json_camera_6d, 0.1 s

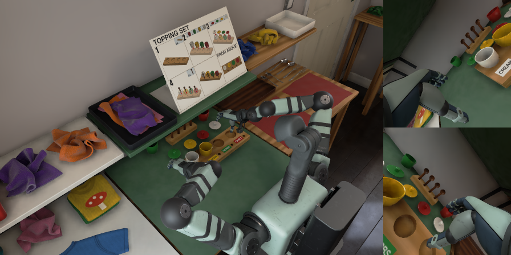R 160 -12 1531, -21 57 79, -73 -64 27, 76, tips 13 -5 104, 17 84 105, 3 84 105, -11 85 102. L -46 190 1318, -16 58 80, 65 67 -36, 81, tips 12 8 104, 18 -86 105, 3 -87 105, -10 -87 103. Base. Camera 1165, -1 -73 -69
{"right": {"position": [0.160, -0.012, 1.531], "rotation": [-0.656, 0.520, -0.546, -0.725, -0.635, 0.266], "gripper": 0.076, "thumb": [0.013, -0.005, 0.104], "index": [0.017, 0.084, 0.105], "middle": [0.003, 0.084, 0.105], "ring": [-0.011, 0.085, 0.102]}, "left": {"position": [-0.046, 0.190, 1.318], "rotation": [0.742, -0.463, 0.485, 0.651, 0.670, -0.356], "gripper": 0.081, "thumb": [0.012, 0.008, 0.104], "index": [0.018, -0.086, 0.105], "middle": [0.003, -0.087, 0.105], "ring": [-0.010, -0.087, 0.103]}, "base": [0.000, 0.000, 0.000]}

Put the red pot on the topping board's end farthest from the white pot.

{"right": {"position": [0.154, -0.015, 1.563], "rotation": [-0.676, 0.510, -0.532, -0.699, -0.672, 0.245], "gripper": 0.076, "thumb": [0.013, -0.006, 0.105], "index": [0.018, 0.084, 0.105], "middle": [0.003, 0.084, 0.105], "ring": [-0.011, 0.085, 0.102]}, "left": {"position": [-0.046, 0.190, 1.319], "rotation": [0.742, -0.464, 0.484, 0.651, 0.670, -0.355], "gripper": 0.081, "thumb": [0.012, 0.009, 0.104], "index": [0.018, -0.087, 0.105], "middle": [0.003, -0.088, 0.105], "ring": [-0.010, -0.087, 0.103]}, "base": [0.000, 0.000, 0.000]}
